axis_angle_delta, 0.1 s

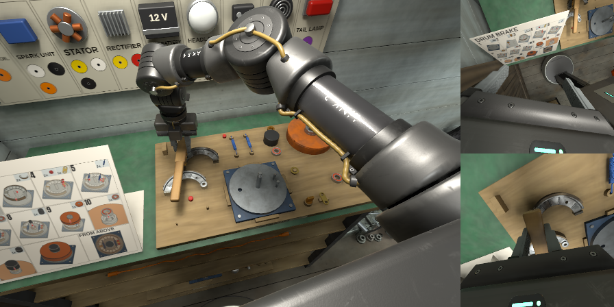R 612 -25 99, -1 0 -100, -28 -96 0, 29. L 373 343 496, 16 -15 -97, -55 -84 4, 110. Base. Head -18 50. Camera 124 -23 630, 61 -20 -77, -31 -95 0

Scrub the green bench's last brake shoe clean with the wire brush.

right position: 0.7 0.3 0.1; rotation: 0.18 -0.98 -0.05 0.3; gripper: 0.0
left position: -0.1 0.0 0.0
